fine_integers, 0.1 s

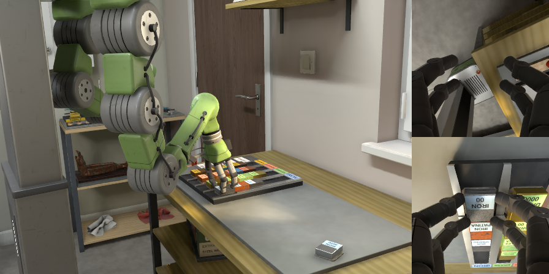R 420 1 54, 22 0 -97, 8 100 2, 36, tips 19 -26 146, 18 26 147, -18 21 146, -18 -22 145. L 358 444 132, 0 0 -100, 84 -54 0, 58, tips 18 38 147, 18 -37 147, -18 -37 147, -18 36 147. Base. Camera -228 -1062 498, 47 85 -23, 87 -49 -4
42010,125,5401,1131,29137,131,3587,1866,-2611,14634,1842,2576,14655,-1842,2100,14551,-1842,-2200,14529,35805,44434,13223,-27558,-15073,0,5838,1842,3763,14698,1842,-3675,14655,-1842,-3675,14655,-1842,3637,14671,0,0,0

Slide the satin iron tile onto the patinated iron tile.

42201,109,5343,1134,29133,147,3733,1865,-2653,14609,1842,2618,14625,-1842,2300,14551,-1842,-2401,14529,35836,44426,13215,-27547,-15067,4,5849,1842,3746,14698,1842,-3651,14690,-1842,-3651,14690,-1842,3656,14689,-4,0,-1
